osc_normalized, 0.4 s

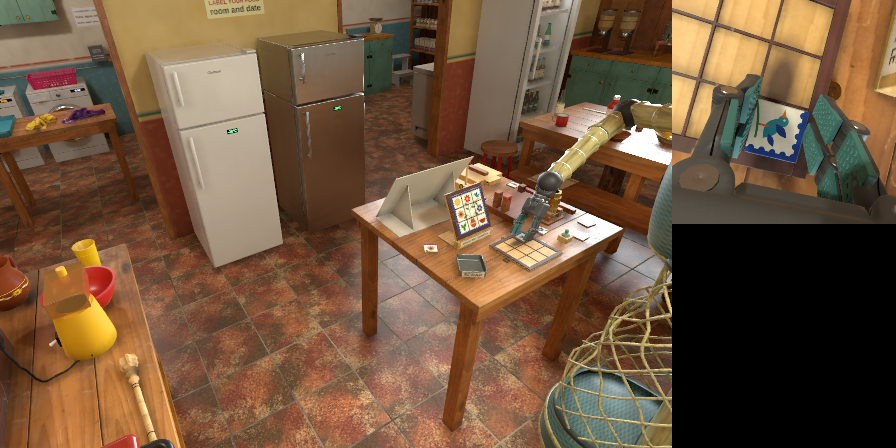R 570 41 41, 6 45 -89, 99 -13 0, 51. Base. Camera -76 1477 1001, 68 -51 -53, -62 -78 -5

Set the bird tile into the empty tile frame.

[0.001, -0.004, 0.003, -0.006, 0.008, -0.001, -0.17, 0.000, 0.000, 0.000]
